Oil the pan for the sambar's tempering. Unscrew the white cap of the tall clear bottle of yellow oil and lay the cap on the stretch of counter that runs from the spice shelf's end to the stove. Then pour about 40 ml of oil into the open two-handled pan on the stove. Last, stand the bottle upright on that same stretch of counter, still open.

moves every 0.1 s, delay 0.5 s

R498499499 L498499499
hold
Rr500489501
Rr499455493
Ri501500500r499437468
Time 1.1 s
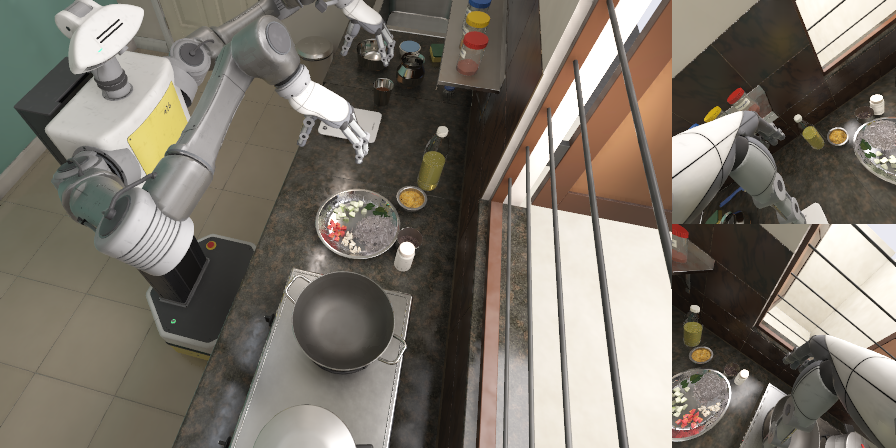C556 R503649399500600500597500476104t509490633i525612635m507613635r489613631e435625330 L525670504500600500403500524104t509510633i525388635m507387635r489387631e461667575

Rr500446443
Rr501475449
Rr501495472
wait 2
L500501500499499499500
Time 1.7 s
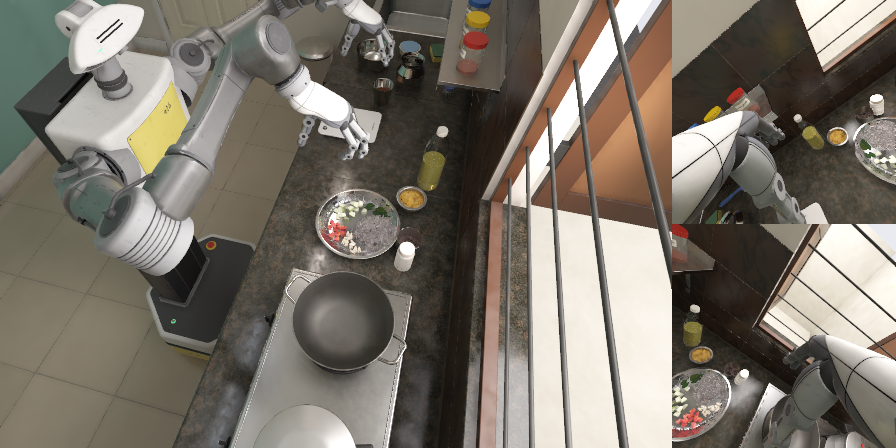C556 R503649399500600500597500476104t509490633i525612635m507613635r488568623e435625330 L524670504500600500403500524104t509510633i525388635m507387635r489387631e461667575

L502504500496498499500
L505509501492496498500
L508515502489495498500
L511520502486493497500
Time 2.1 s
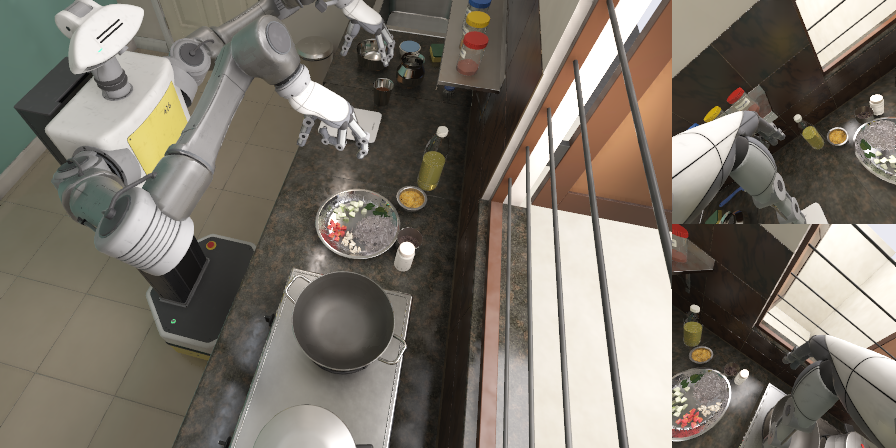C556 R503649399500600500597500476104t509490633i526612635m507613635r489543572e435625330 L524670504500600500403500524104t509510633i525388635m507387635r489387631e461667575

L513522502484492496500
L513524502483492496500
L513524502483492496500
L514524502483492496500
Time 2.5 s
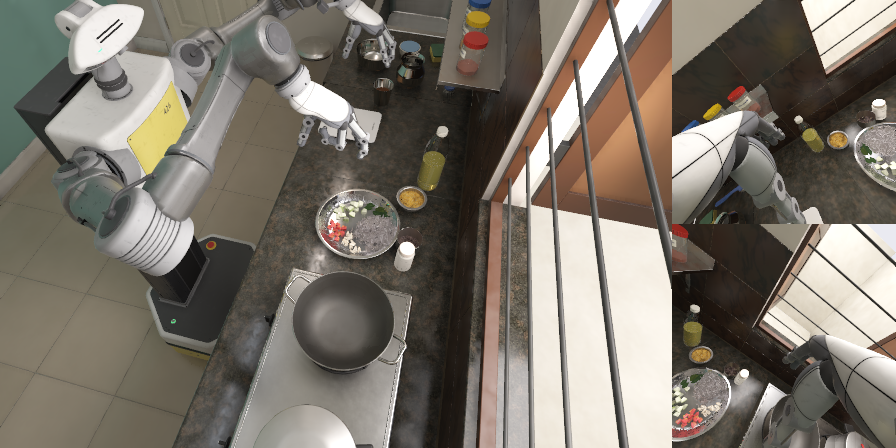C556 R503649399500600500597500476104t509490633i526612635m507613635r489543572e435625330 L526672504501600494402503521104t509510633i525388635m507387635r489387631e460669577

L514524502484491496500
L513525502484491496500
L513525502483492496500
L513525501483492496500
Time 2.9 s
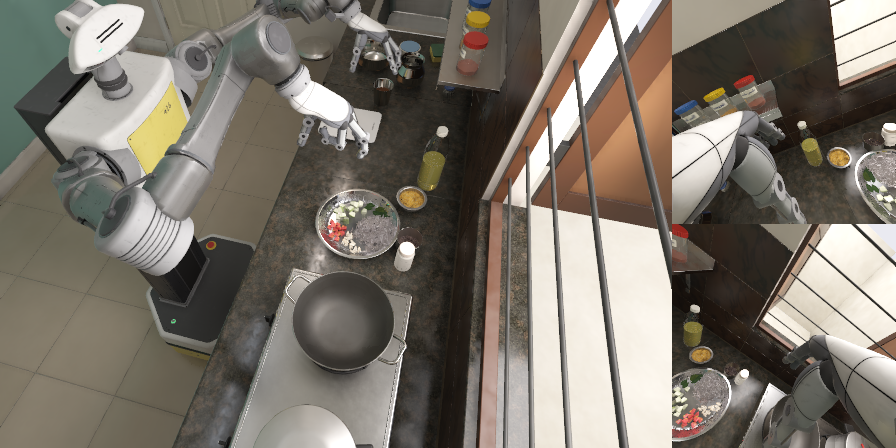C556 R503649399500600500597500476104t509490633i526612635m507613635r489543572e435625330 L532681504507596473401510510104t509510633i525388635m507387635r489387631e453679581

L513525501483491497500
L513525501483491497500
L513525501483492496500
L513525500483492496500
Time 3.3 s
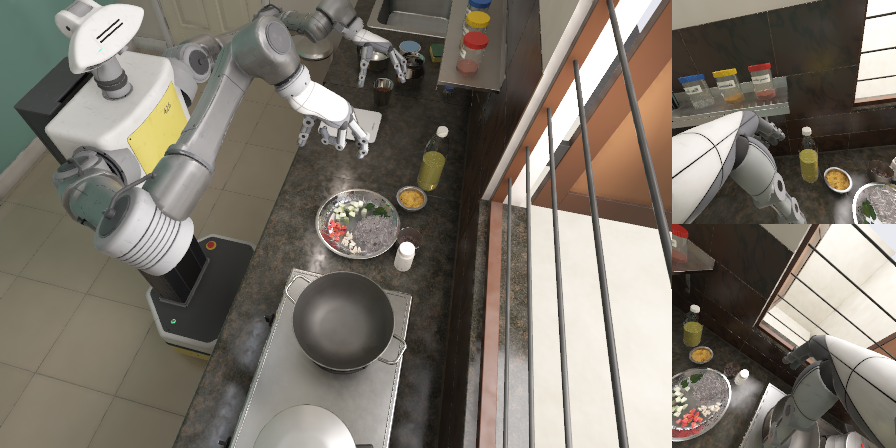C556 R503649399500600500597500476104t509490633i526612635m507613635r489543572e435625330 L539691505517586452401516494104t509510633i525388635m507387635r489387631e448695582

L513525500483491496500
L513525500484491496500
L513526500484491496500
L513526500483491496500
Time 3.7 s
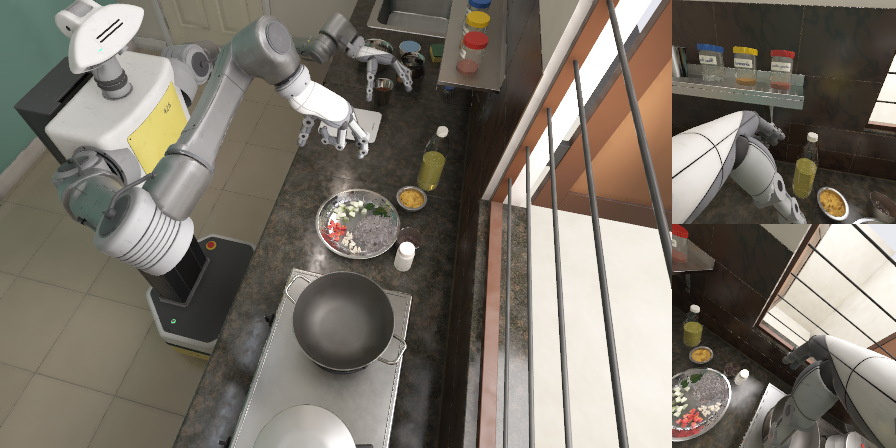C556 R503649399500600500597500476104t509490633i526612635m507613635r489543572e435625330 L545701505527571435404517478104t509510633i525388635m507387635r489387631e444714578

L513526500483492496500
L514526499483492496500
L515527497483491496500
L518530492484491497500
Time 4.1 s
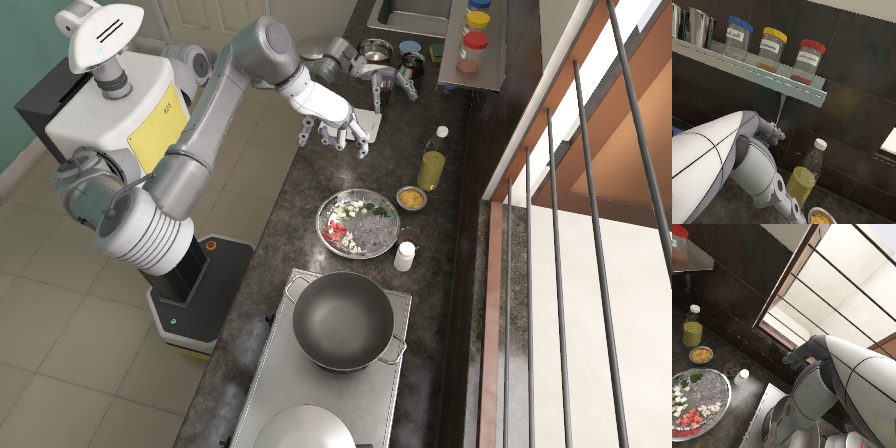C556 R503649399500600500597500476104t509490633i526612635m507613635r489543572e435625330 L552711505539552424408515463104t509510633i525388635m507387635r489387631e439734567

L523533484485492497500
L525533476489494498500
L524529471
L519521473
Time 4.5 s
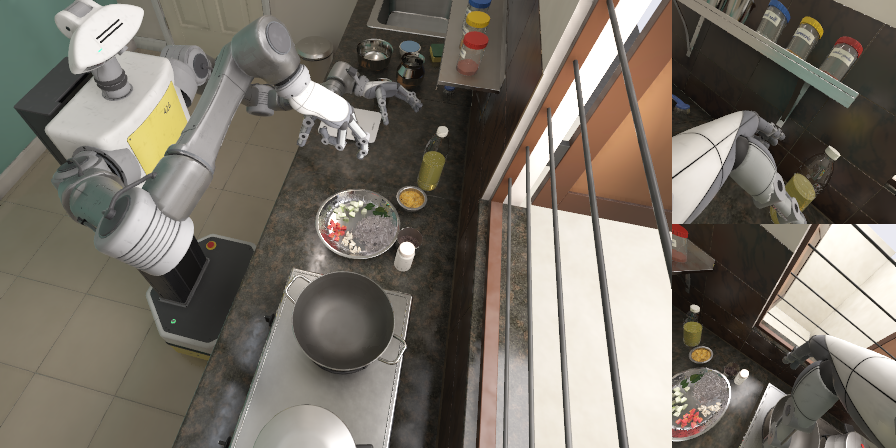C556 R503649399500600500597500476104t509490633i526612635m507613635r489543572e435625330 L558721505550531419414509450104t509510633i525388635m507387635r489387631e435751551

R498499500 L514513480500499499500
L507507488
hold
hold
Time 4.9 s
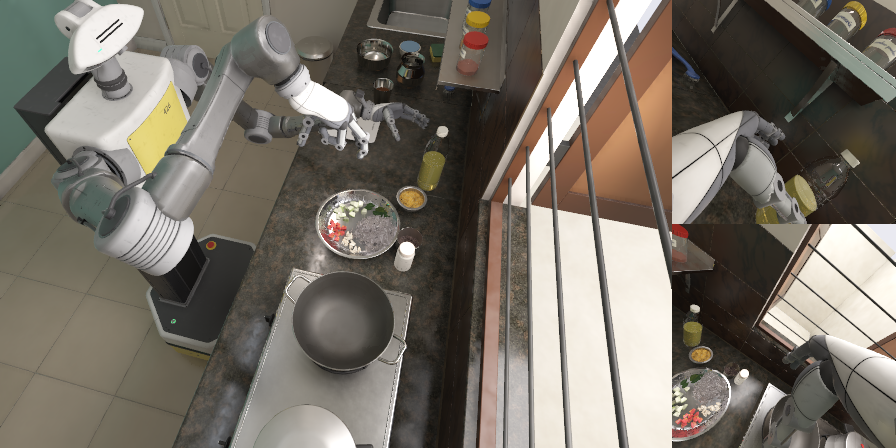C556 R503649399500600500597500476104t509490633i526612635m507613635r489543572e435625330 L568734500559512420420500441104t509510633i525388635m507387635r489387631e435761529

hold
hold
hold
L499497500
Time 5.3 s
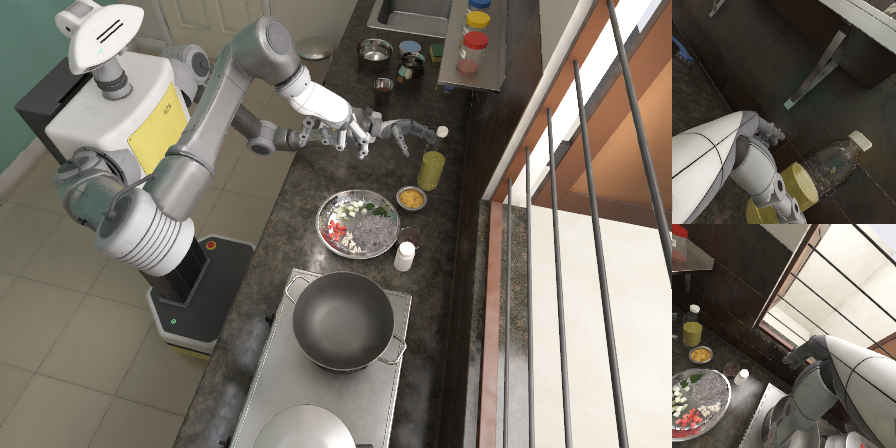C556 R503649399500600500597500476104t509490633i526612635m507613635r489543572e435625330 L575741492560510421420500440104t509510633i525388635m507387635r489387631e439762519

hold
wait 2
L503498491t500498501i500502501m500502500r500502500
L509498481500501501500t501495501i500505501m500505500r500505500
L515502473t501495500i500504500m500505500r500505500
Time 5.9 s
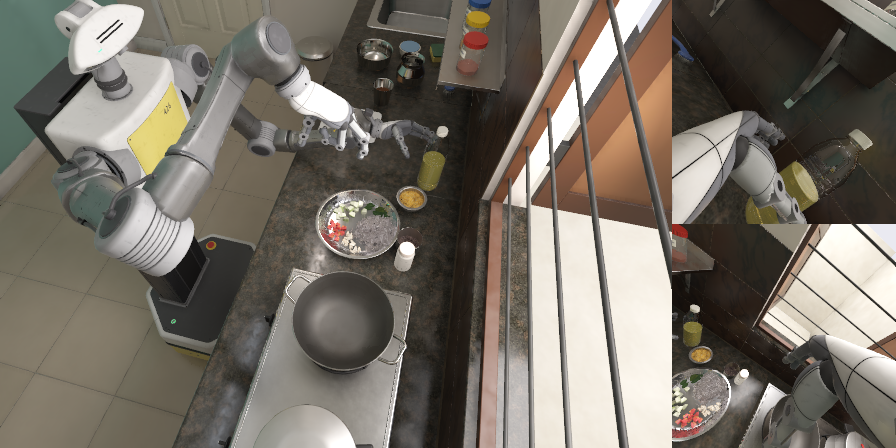C556 R503649399500600500597500476104t509490633i526612635m507613635r489543572e435625330 L575741491560511421420500439104t509510633i525388635m507387635r489387631e439762518

L519507471500500500500t501495500i500501499m500505500r500505500
L518508473t501496500m500505500r500505500
L514504479t501495500m500505500r500505500
L509501486t501495500i500491498m500505500r500505500
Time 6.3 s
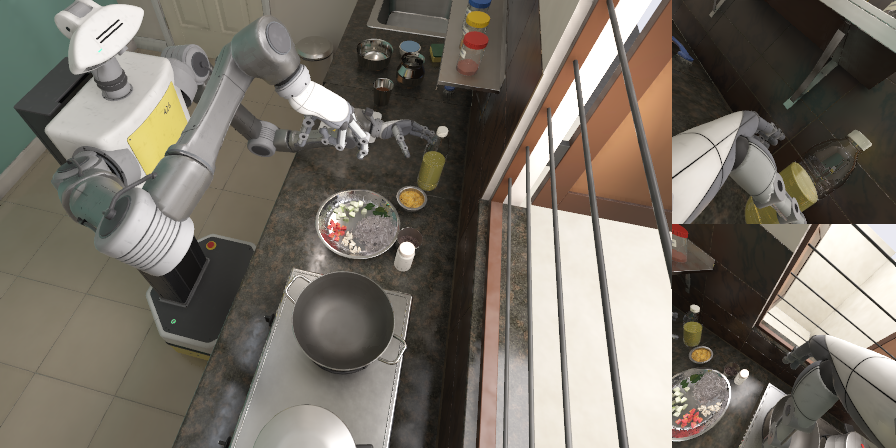C556 R503649399500600500597500476104t509490633i526612635m507613635r489543572e435625330 L575741490560510421420500439104t509510633i525388635m506388635r489387631e440762517

L506500490t501495500m500505500r500505500
L504499494t501495500m500505500r500505500
L503499495t501495500m500505500r500505500
L503498495t501495500m500505500r500505500
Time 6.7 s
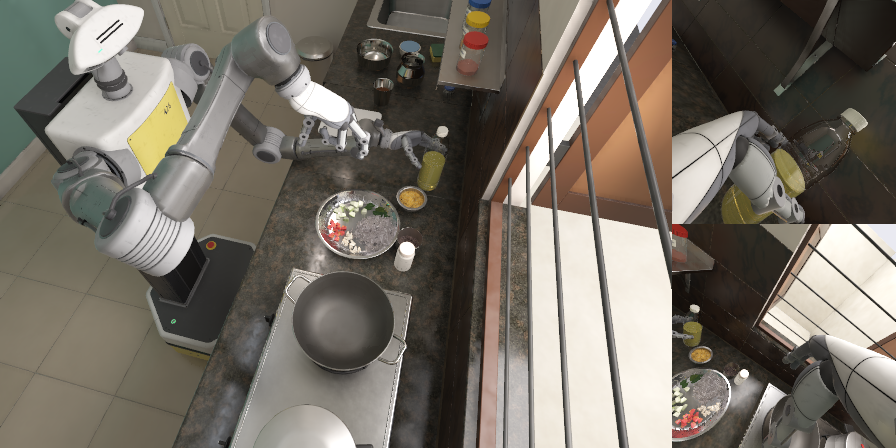C556 R503649399500600500597500476104t509490633i526612635m507613635r489543572e435625330 L583744479559511420420500440091t510503634i524397637m506394635r489394631e447760507

L502498495t501495500m500505500r500505500
L502499496t501495500m500505500r500505500
L501499497t501496500m500505500r500505500
L501499497t501496500m500505500r500505500
